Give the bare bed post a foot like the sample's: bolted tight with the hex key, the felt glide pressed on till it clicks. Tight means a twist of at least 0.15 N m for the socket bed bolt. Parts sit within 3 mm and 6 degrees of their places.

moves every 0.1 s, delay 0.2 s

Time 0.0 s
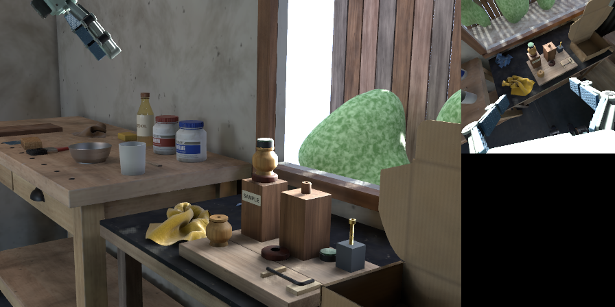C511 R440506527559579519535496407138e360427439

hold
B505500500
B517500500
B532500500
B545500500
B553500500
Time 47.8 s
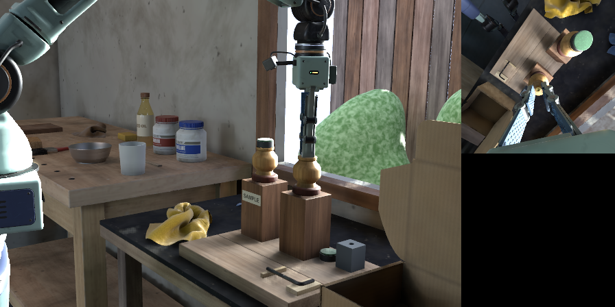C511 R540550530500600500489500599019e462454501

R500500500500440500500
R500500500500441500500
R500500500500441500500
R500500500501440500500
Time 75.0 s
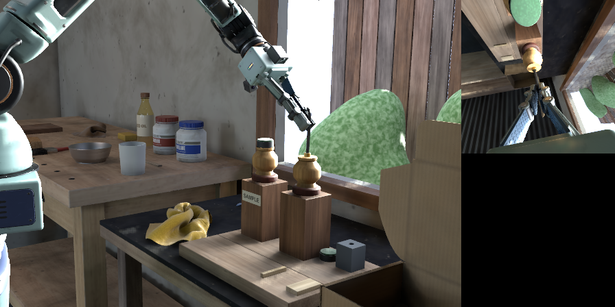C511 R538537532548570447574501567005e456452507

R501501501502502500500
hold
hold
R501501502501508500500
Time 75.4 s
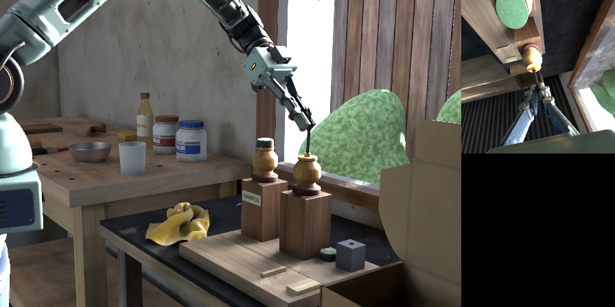C511 R538537532543570443580500560005e458455509

R502501502501515500500
R502501502501518500500
R503501502501518500500
R503501502501518500500
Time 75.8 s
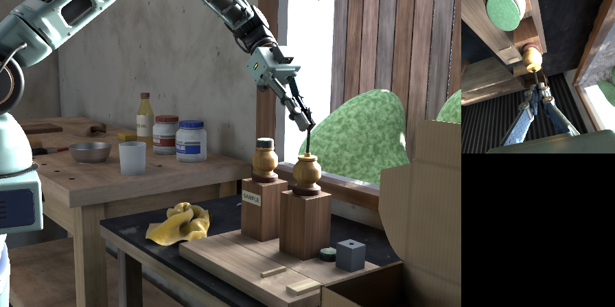C511 R538537532537570439586500552005e460459512

R503501501502519500500
R503501501502520501500
R503501501502519501500
R502501501502513501500
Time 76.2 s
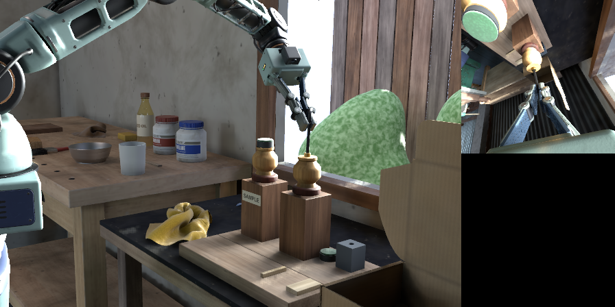C511 R539537533522569431596499529005e465471519

hold
hold
hold
R501500499501500501500
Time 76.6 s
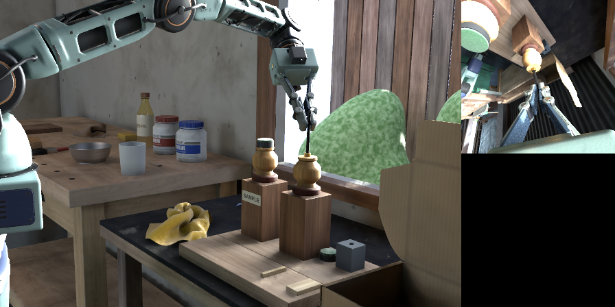C511 R540537533512570429599499515006e468482523

R501500499501496501500
R500499498501492501500
R499497498501490501500
R499496498501489501500
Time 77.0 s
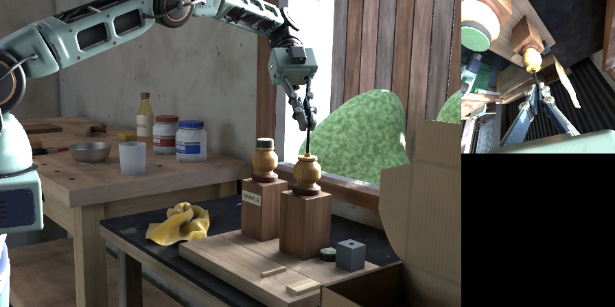C511 R540537533514570430598499518006e468478522

R499497499500489501500
R499496499499488500500
R500495499499487500500
R501494498500488500500
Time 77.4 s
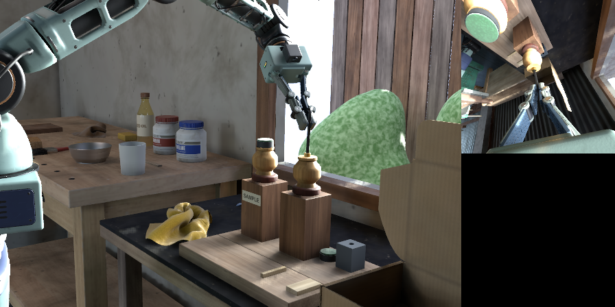C511 R539537533523571434595499532006e465468517

R501493498500491499500
R502491499
R502489499
R502488499
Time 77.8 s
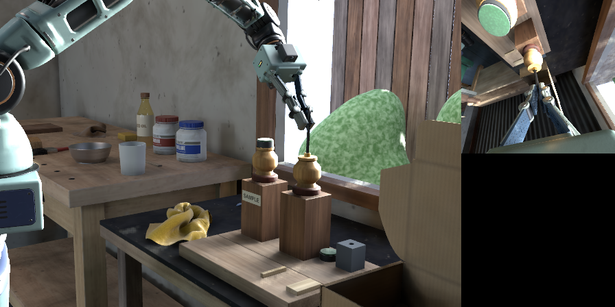C511 R538537533530572437590500544006e462462513

R499499499500500500500
hold
hold
hold
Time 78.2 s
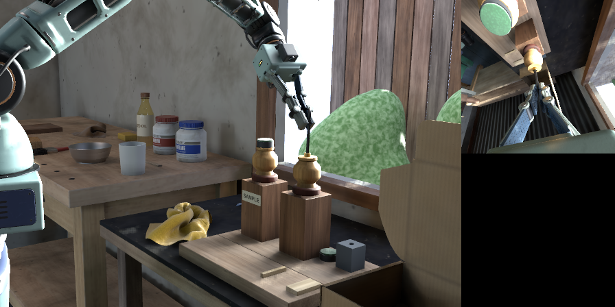C511 R538537533529573438590501543006e462462513

hold
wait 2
R499499499500500500500
R500498499500502500500
R501497500499503501500
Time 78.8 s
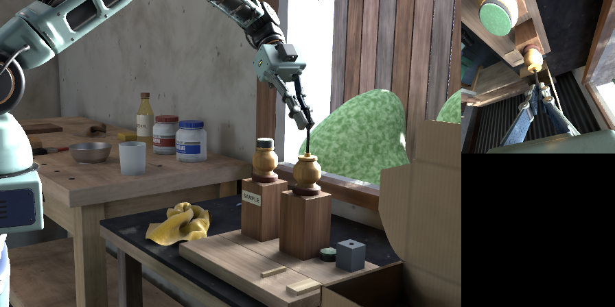C511 R538537533530572438590501543006e462462513

R500496500499504500500
R499497500499504499500
R500498500500504500500
R501498500500505500500
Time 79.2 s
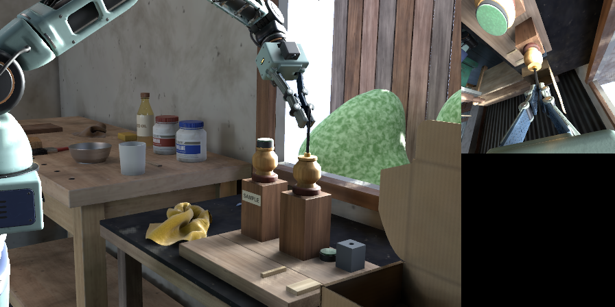C511 R538535533526572436592501538006e463464514

R501499500500505500500
R501498500500504500500
R501497500
R500497500
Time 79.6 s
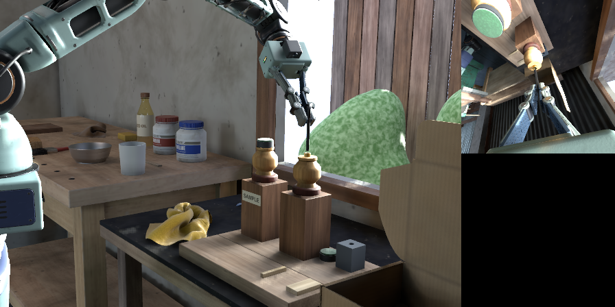C511 R539535533521572434595501532006e465467516

R500497500
R500497500
hold
hold
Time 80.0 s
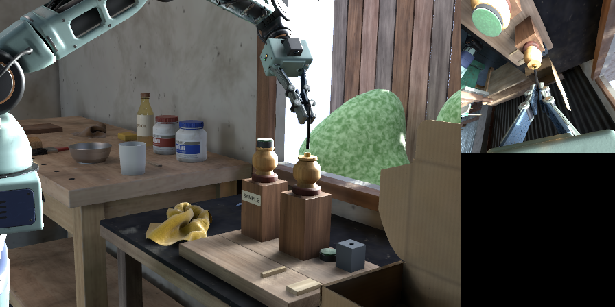C511 R539533533521572434595501531006e465468516

R499499499
R498494495503500502500
R497490488508500505500
R496498474513500510500
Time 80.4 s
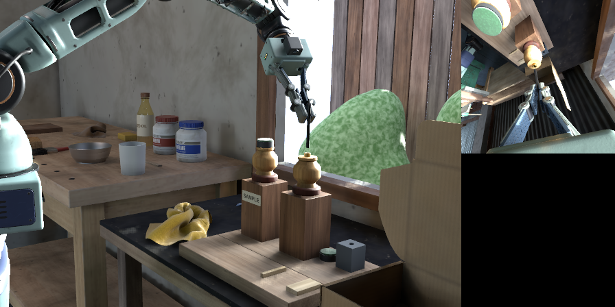C511 R538533533521573434595501531006e465468516

R493511462517499513500
R492522459520498514500
R491527462521498514500
R492531466521498514500
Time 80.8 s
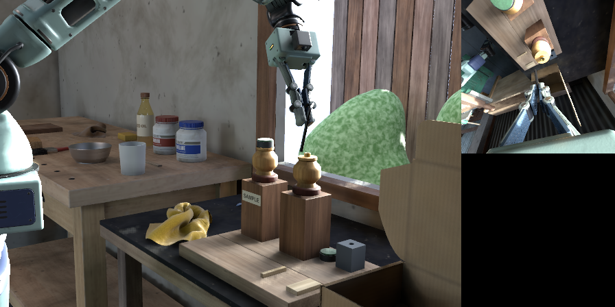C511 R536535520510587451594508534006e465457501

R494533469521497513500
R495533471522497512500e513510441
R494534472522498512500e518523431
R495537473522498512500e519536428
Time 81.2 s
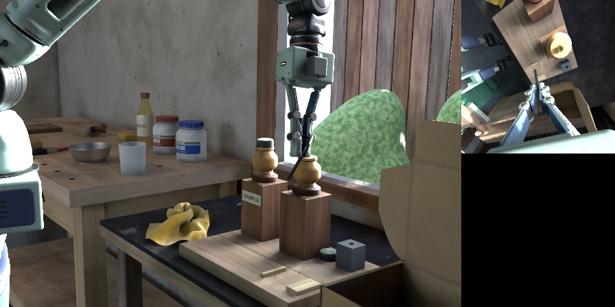C511 R533548505493598481590515541006e466452478

R495538476523497511500e517546430
R496539478523497510500e513558432
R496541479523498509500e509564440
R496546481523498509500e506570450
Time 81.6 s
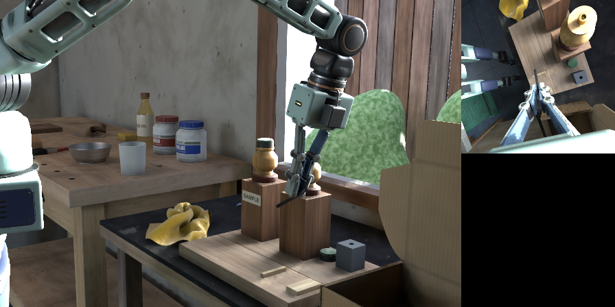C511 R530565495476596514585514550006e474467448

R497547485522498509500e504573464
R497547489520499507500e503571476
R498546493518499506500e500568487
R498537497513499504500
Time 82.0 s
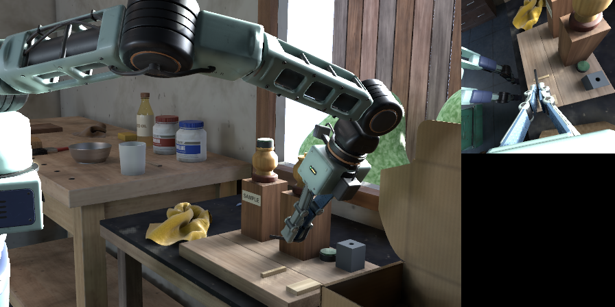C511 R529584487463582544582506557006e477497426

R498528499507500502500
R500517500502500500500
R500512500
hold
